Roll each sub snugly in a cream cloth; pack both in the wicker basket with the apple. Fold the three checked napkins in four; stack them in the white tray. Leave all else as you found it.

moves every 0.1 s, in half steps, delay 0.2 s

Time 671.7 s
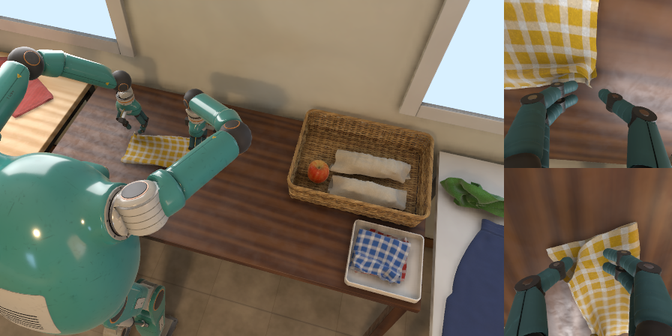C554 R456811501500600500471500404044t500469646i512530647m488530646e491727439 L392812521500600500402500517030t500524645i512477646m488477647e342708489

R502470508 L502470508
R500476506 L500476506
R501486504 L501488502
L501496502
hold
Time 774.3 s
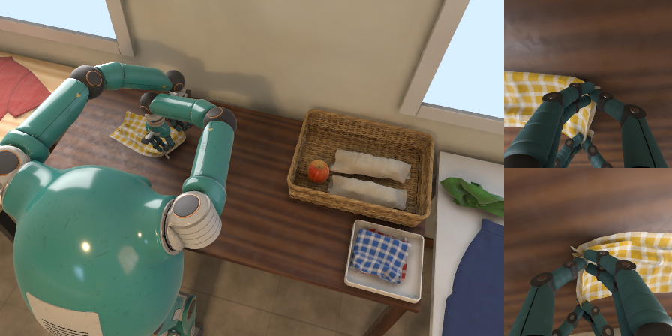C554 R423806494499600504410497543000t500488645i512502646m488502647e480725449 L437807518498600502590502457000t500511644i512501645m488498646e387713475

R500500500 L500502500
hold
hold
R496494501 L498494499498502501500
R492486500 L494486500
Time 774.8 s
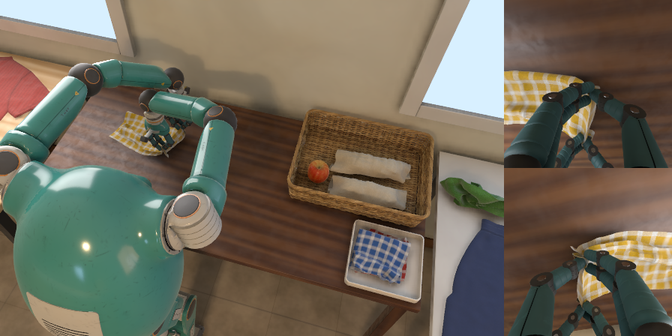C554 R422804494499600504410497543000t500488645i512502646m488502647e480724449 L436805518498600502590502457000t500511644i512501645m488498646e386711476

R490476501499502498500 L488474501e490472501
R487468499 L484466502498500501500e486466502
R485464498499502498500 L482460501498502499500e480466503
R485464498 L483462498496502499500
R485462498499502498500 L484458500
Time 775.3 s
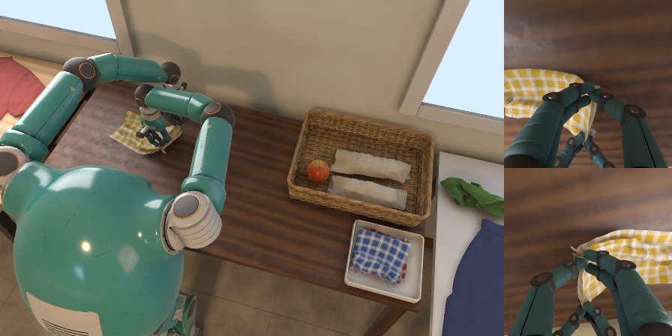C554 R420798494500600503410498544000t500488645i512502646m488502647e479721450 L433798518498600500590502456000t500511644i512501645m488498646e384706476

R488466495 L483464498498502501500
R490462494 L485462498498500501500
R492460494500498500500 L487462497498498501500
R494462491498496501500 L486462493498496501500
R494462491498494501500 L486460493500494500500
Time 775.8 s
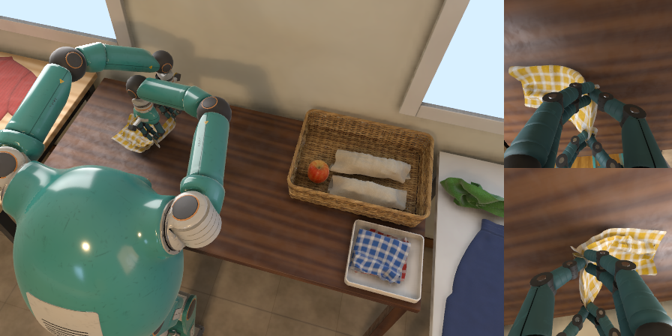C554 R417788493501600503411499545000t500488645i512502646m488502647e477716450 L429788518499600498589501455000t500511644i512501645m488498646e378698476

R493462489499492498500 L487460491500492500500
R492460488500492500500 L487462491500492500500
R492462488500494500500e504470499 L487462489500494500500
R494462487500494500500 L487462489500494500500
R494468487 L489470491498494501500
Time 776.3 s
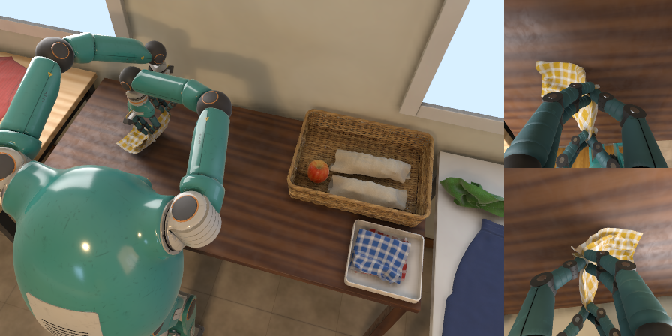C554 R415777490501600502408500539000t500488645i512502646m488502647e477710450 L426777516499600498592500460000t500511644i512501645m488498646e373689475

R495474491500496500500 L494476493498496501500e495478491
R499488496 L496488495
hold
hold
hold
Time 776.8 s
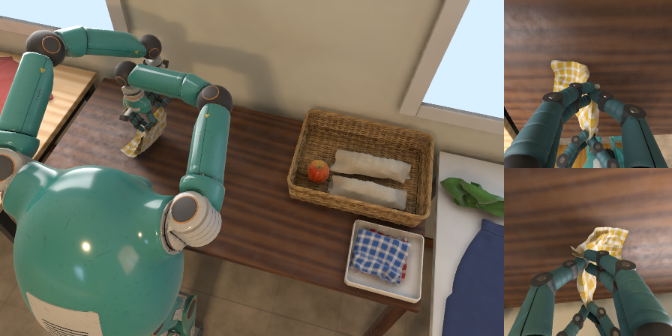C554 R414771488501600503407500536000t500488645i512502646m488502646e478705450 L423771513499600498593500463000t500511644i512501645m488498646e370683473

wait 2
R500490494500496500500 L497490497500496500500
R499478488500492500500 L492478492500492500500
R499464482500488500500 L486464487502486499500
R498458478500484500500 L483458484500484500500
R502454477500482500500 L485454481500482500500
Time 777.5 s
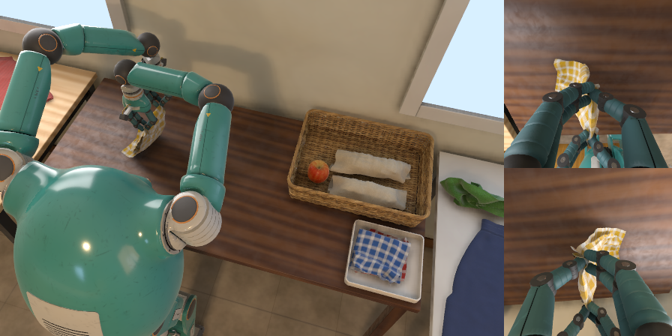C554 R414768486501600503405500532000t500488645i512502646m488502646e479704449 L422768512499600498594500467000t500511644i512501645m488498646e369681473

R506456476498482501500 L487456481500482500500
R506460478498482501500 L490460480500482500500
R508462477500480500500 L492462479498480501500
R510462477500480500500e516474489 L494462479498480501500
R515464477499480498500 L496462478500480500500
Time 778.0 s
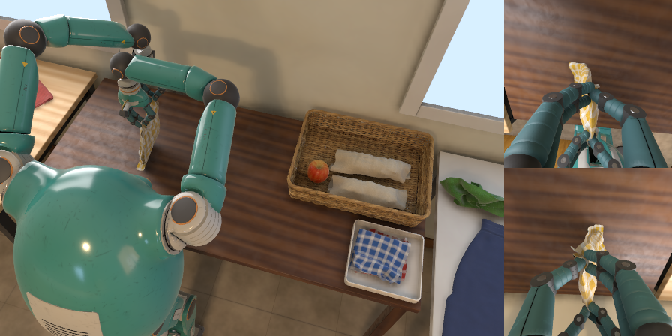C554 R415756480500600503401500516000t500488645i512502646m488502646e482698448 L419756507500600498599500483000t500511644i512501645m488498646e363671469

R517464477499480498500 L500464477500478500500
R521470478498480501500 L500470477498478501500
R523470479498478501500 L502470479501480502500
R525472479498478501500 L502472477501480502500
R527476476500480500500 L503476474500480500500e489486491
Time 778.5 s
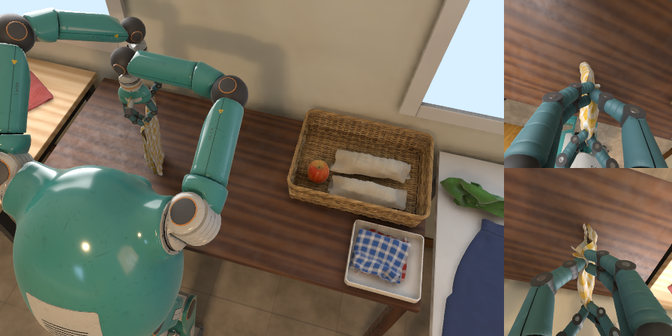C554 R419747474500600503400500497000t500488645i512502646m488502646e488692445 L418747501500600498600500503000t500511644i512501645m488498646e360664464

R527480476500480500500 L504480476500478500500e488490493
R527484478500480500500 L506484476500478500500e495486489
R530486480500480500500e519496493 L508486475500480500500e502482483
R533488477498478499500e534496487 L511490470500480500500
R535490476498478501500 L512490470500478500500e504490491
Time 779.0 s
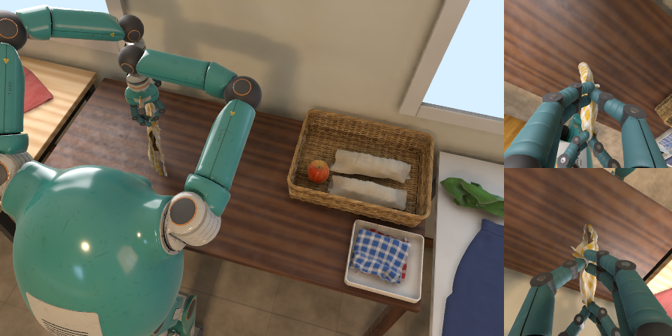C554 R426741467499600503403500477000t500488645i512502646m488502646e496690441 L420741494500600498597500522000t500511644i512501645m488498646e359659460

R535482476500480500500 L517482471500478500500e498492492
R537490475500480500500 L516490469498480501500e501496496
R537488477500480500500 L520490468500480500500
R539490477500480500500 L524488467500480500500
R541492476499478498500 L524492467500478500500e509490489
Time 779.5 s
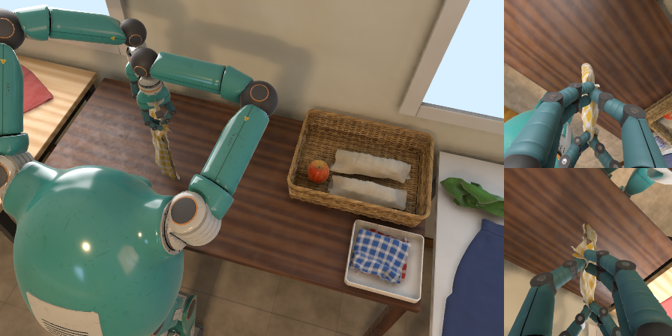C554 R436738461499600503409500459000t500488645i512502646m488502646e506689437 L424738486501600498591500541000t500511644i512501645m488498646e359657457

R543492476498478499500 L525494468500478500500e509496495
R542492478498480501500 L525494468500480500500e512494492
R542494480500480500500 L527494468500480500500
R544496480500480500500 L528496467500480500500
R544494480500480500500 L528494467500480500500
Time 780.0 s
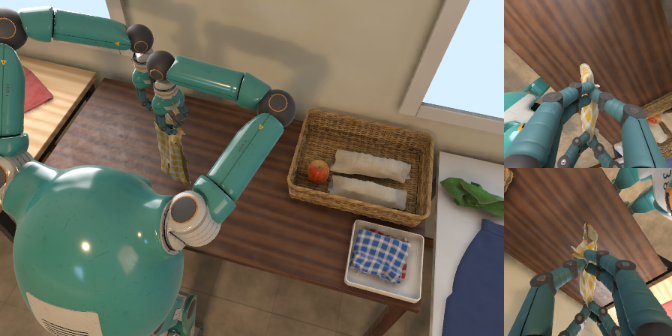C554 R447736455498600502419500442000t500488645i512502646m488502646e517690430 L430736477501600498582500558000t500511644i512501645m488498646e363654454

R544498480498480499500 L528496467500480500500
R543498482499480498500 L529498469500480500500e520496490
R543498484500480500500 L529500469499480498500e515500496
R545498484500482500500 L530500471500482500500e519500495
R545498484500482500500 L531496471500482500500
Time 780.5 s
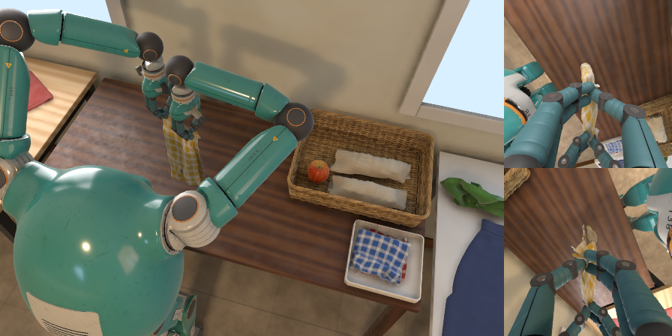C554 R459735450498600502431500427000t500488645i512502646m488502646e527692422 L438735469502600499569500572000t500511644i512501645m488498646e370651450

R545500482500482500500 L533498468500482500500
R547500483498484501500 L535500470500482500500
R547498483500484500500 L537500469500482500500
R547498483499482498500 L537500469500484500500
R549498483499482498500e528500449 L539500469500484500500
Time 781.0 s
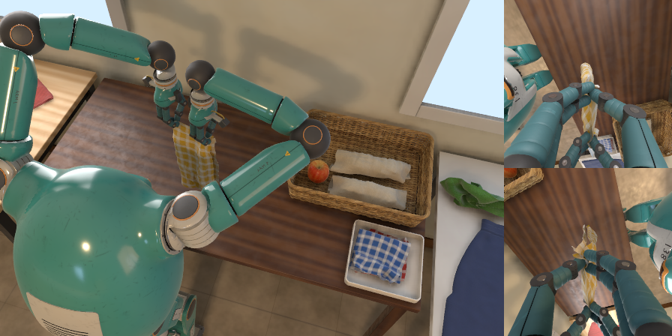C554 R471734445497600502444500417000t500488645i512502646m488502647e536694411 L447734460502600499556500583000t500511644i512501645m488498646e377650447

R550500484500482500500e527500445 L540498471499482498500
R550500484500482500500 L542500470499482498500
R550500484498482501500 L544500470500482500500e535512493
R552498484500484500500 L544500470500482500500
R552500486499484498500 L544502470500482500500
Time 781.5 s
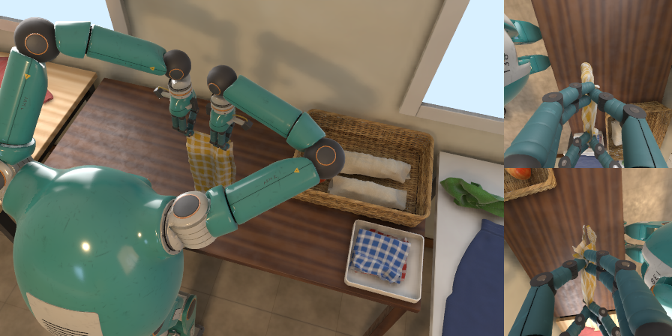C554 R484734441497600501459500409000t500488645i512502646m488502647e543695398 L458734452502600499542500591000t500511644i512501645m488498646e387650441

R550500484499484498500 L544500470500484500500
R542500487500486500500 L537500475500486500500
R531500492500490500500 L526500482500490500500
R516500498 L514500490500494500500
hold
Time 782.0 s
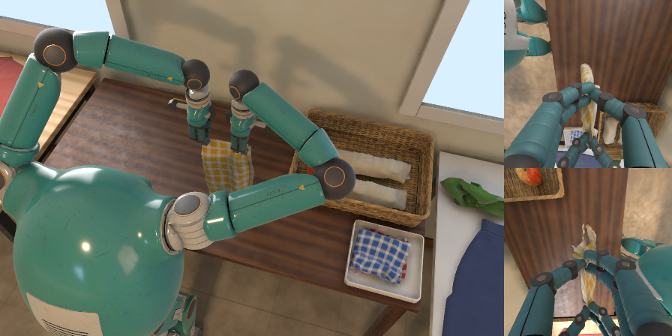C554 R497734437497600501472500404000t500488645i512502646m488502647e547695384 L469734444502600500528500596000t500511644i512501645m488498646e397653437

R500500500500500500500
hold
hold
hold
hold
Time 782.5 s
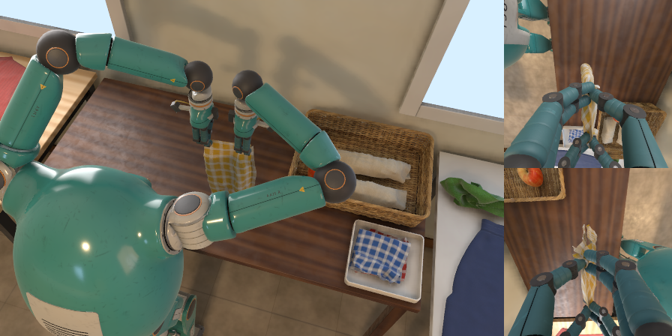C554 R498734437497600501474500403000t500488645i512502646m488502647e547695382 L471734444502600500526500596000t500511644i512501645m488498646e399654436

hold
hold
hold
hold
hold
hold
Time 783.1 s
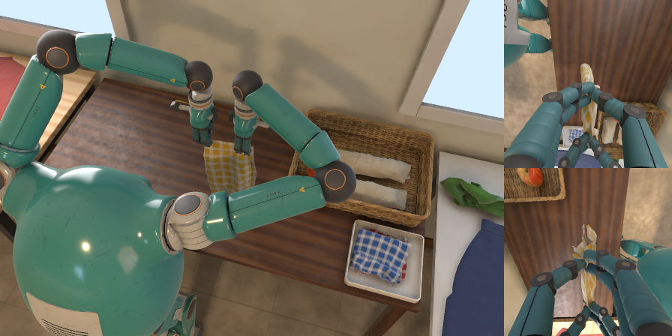C554 R498734437498600501474500404000t500488645i512502646m488502647e547695382 L471734444502600500526500596000t500511644i512501645m488498646e399654436

E492500
E469498
E435496
E402494
E380492
E374492
E385492
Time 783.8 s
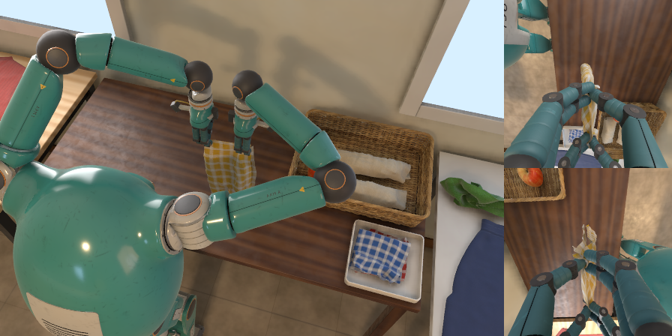C554 R498734437498600501474500404000t500488645i512502646m488502647e547695382 L471734444502600500526500596000t500511644i512501645m488498646e399654436

E412494
hold
hold
hold
hold
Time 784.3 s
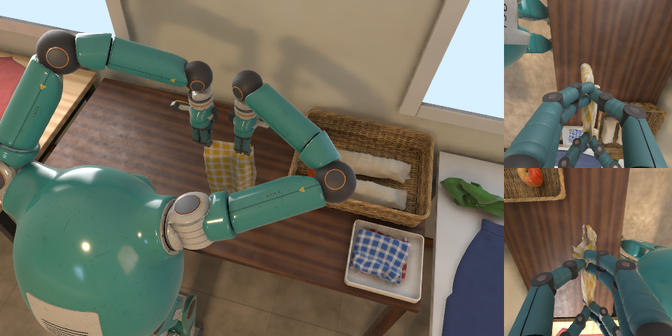C554 R498734437498600501474500404000t500488645i512502646m488502647e547695382 L471734444502600500526500596000t500511644i512501645m488498646e399654436

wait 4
B500499500
B499496500
B499493500
B498490500
B498488500
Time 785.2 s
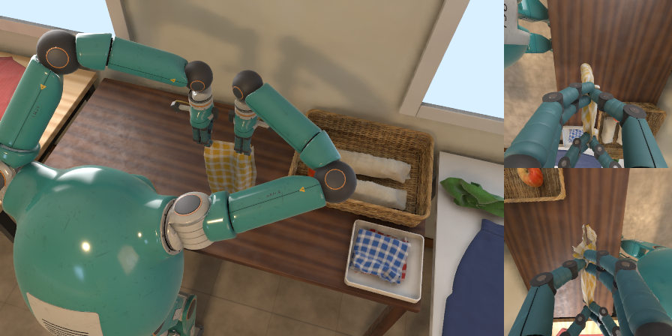C554 R498734437498600501474500404000t500488645i512502646m488502647e548695382 L471734444502600500526500596000t500511644i512501645m488498646e399654435

B497485500
B497483501
B497481501
B496478500
B495476500
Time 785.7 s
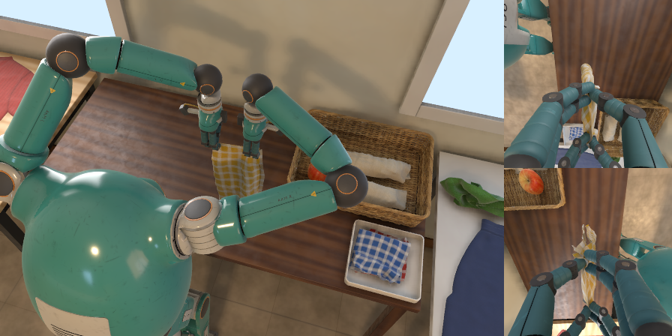C554 R504734434498600501474500403000t500488645i512502646m488502647e554695379 L477734440502600500526500596000t500511644i512501645m488498646e406654432

B495474500
B495472501
B495470501
B495468501
B494467500
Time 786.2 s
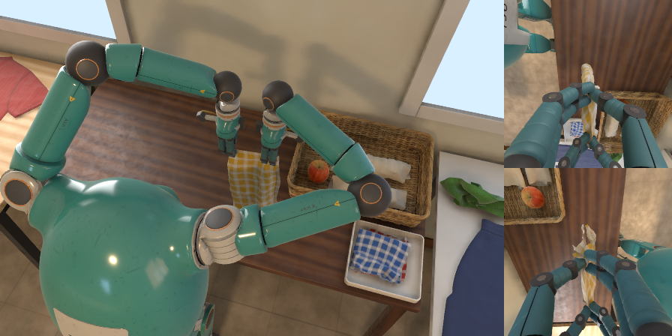C554 R517734428498600501474500403000t500488645i512502646m488502647e566695374 L489734435502600500526500596000t500511644i512501645m488498646e418654426

B494465500
B494464500
B493463501
R502500501 B493462501
B493461501
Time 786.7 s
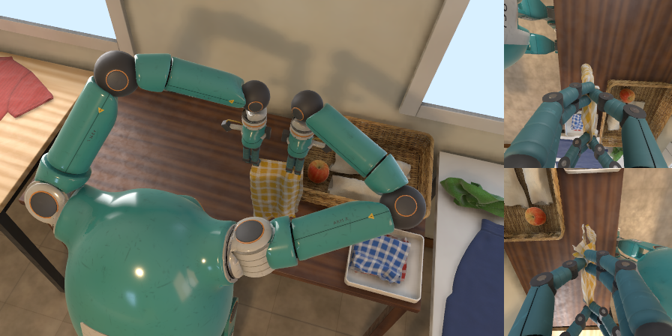C554 R533734420498600501474500403000t500488645i512502646m488502647e583695366 L506734427502600500526500597000t500511644i512501645m488498646e434654419

L500500500 B493460500
B493460500
B493460501
B493459501
B493459501
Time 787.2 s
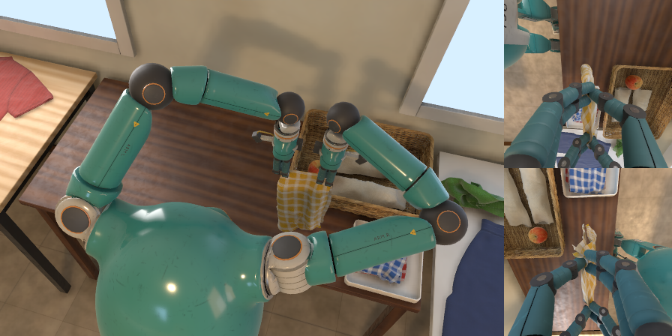C554 R553734412498600501474500403000t500488645i512502646m488502647e602695357 L525734418502600500526500597000t500511644i512501645m488498646e454654410

B493460501
B493460501
B493461500
B493462500
B493462500
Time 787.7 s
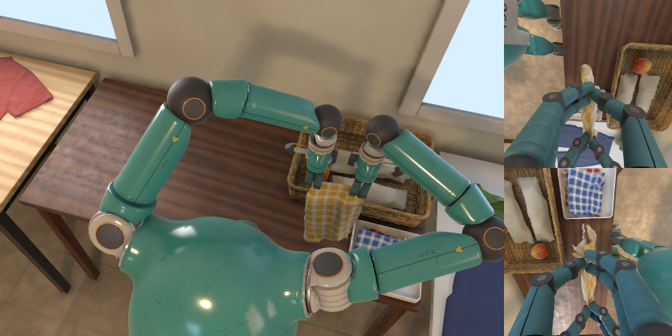C554 R573734403497600501475500403000t500488645i512502646m488502647e622695349 L545734409502600500526500597000t500511644i512501645m488498646e474654400

B493463501
B494465501
B494466501
B494468500
B494469500
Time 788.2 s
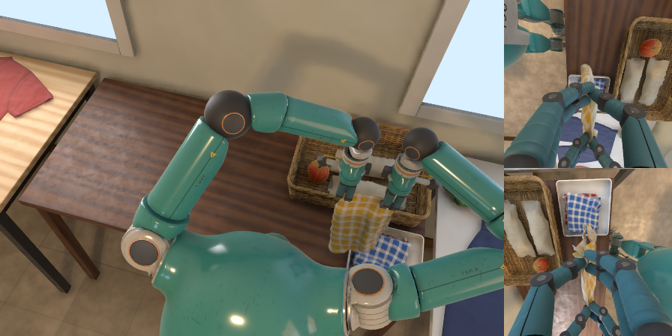C554 R591734394497600501475500403000t500488645i512502646m488502647e641695340 L564734401502600500525500597000t500511644i512501645m488498646e492654392

B495471500
B496473501
B496475501
B496477501
B496480500
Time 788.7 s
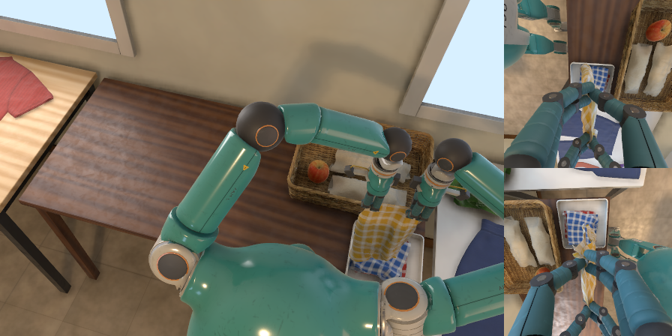C554 R605734388497600501475500403000t500488645i512502646m488502647e656695334 L577734394502600500525500597000t500511644i512501645m488498646e507654385

B497482500
B497484500
B497487500
B498490500
B499492500
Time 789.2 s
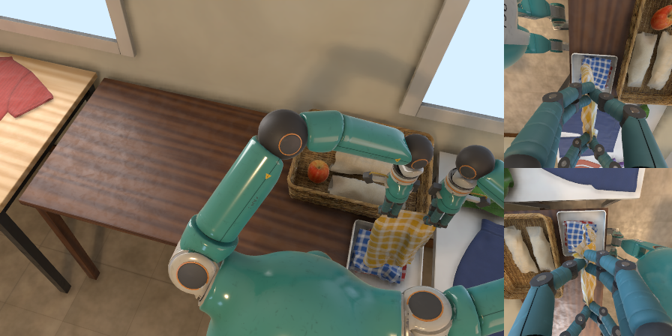C554 R616734383497600501475500403000t500488645i512502646m488502647e666695329 L588734389502600500525500597000t500511644i512501645m488498646e517654380

B499495500
B499497500
hold
hold
hold
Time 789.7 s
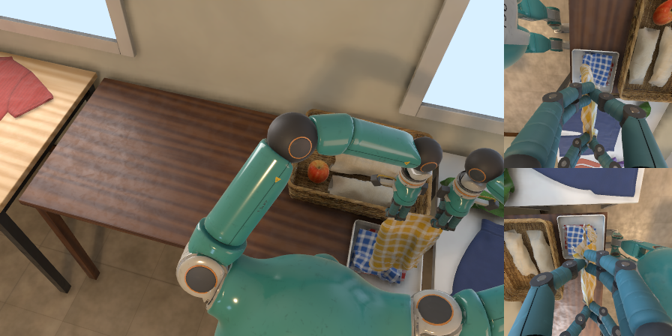C554 R619734381497600501475500403000t500488645i512502646m488502647e669695328 L592734388502600500525500597000t500511644i512501645m488498646e520654379

hold
hold
R500500500
R500500507 L502498508
R503500518 L503496518
R505500528500502500500 L505496531499502502500
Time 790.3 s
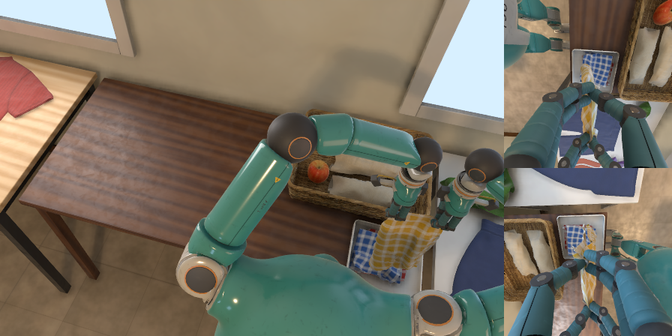C554 R619734381497600501475500403000t500488645i512502646m488502647e669695328 L592734388502600500525500597000t500511644i512501645m488498646e520654379

R506498534501502503500 L508496539
R507498536501502503500 L508496539501502503500
R507500536 L509496537
R508500535502502501500 L509498537501502503500
R508500535 L509496540
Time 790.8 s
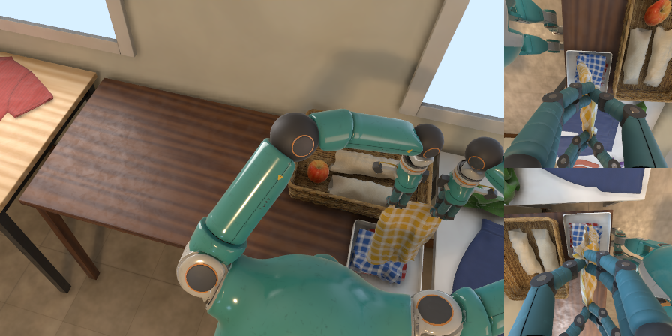C554 R620734389496600501474500403000t500488645i512502646m488502647e669697333 L593733396501600499526500596000t500511644i512501645m488498646e522657382

R510500536501502503500 L510498538
R509500537 L510498536502502501500
R508500535502502501500 L508500535
R508500535502502501500 L510500536501502503500
R509500533 L510500536
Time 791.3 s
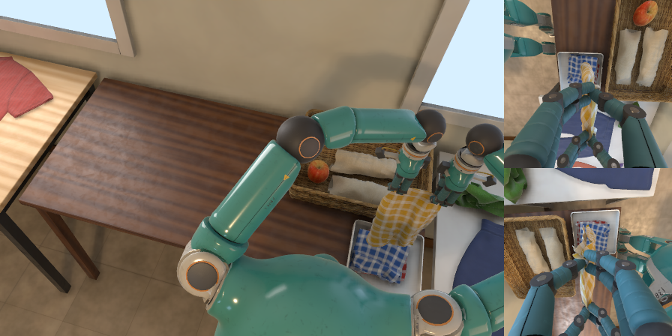C554 R623734399494600501473500404000t500488645i512502646m488502647e667699340 L596732407499600500528500596000t500511644i512501645m488498646e525663386

R511500534501502503500 L510500536
R510502536 L510502536502502501500
R510506536e491500520 L510506536
R509514533 L511514534
R509522528 L509522528
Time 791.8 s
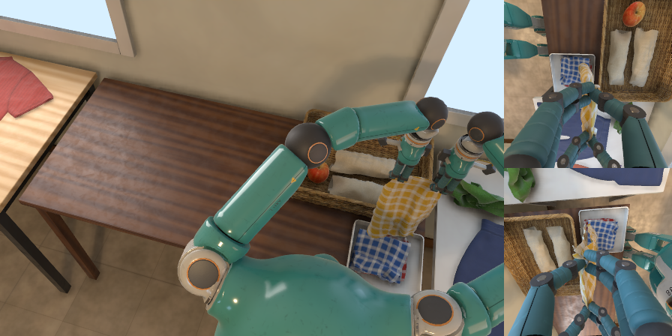C554 R625734408492600502471500404000t500488645i512502646m488502647e665701346 L598733416497600500529500596000t500511644i512501645m488498646e530671388

R506530517 L506530517
R503532506 L503532506
R500530500 L502528501
R501524498 L500524500
R500512500
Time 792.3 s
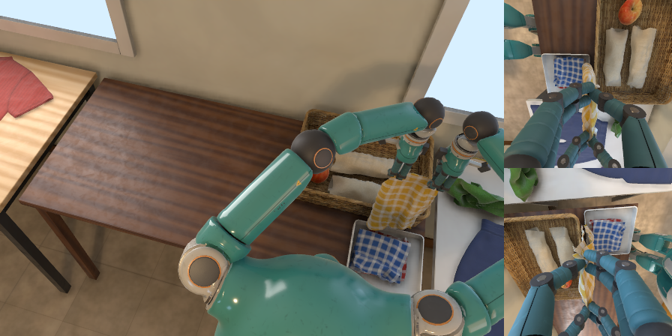C554 R627741414493600502471500404000t500488645i512502646m488502647e664703349 L600740422497600501529500596000t500511644i512501645m488498646e534679390

hold
R500500500 L500500500
hold
hold
hold
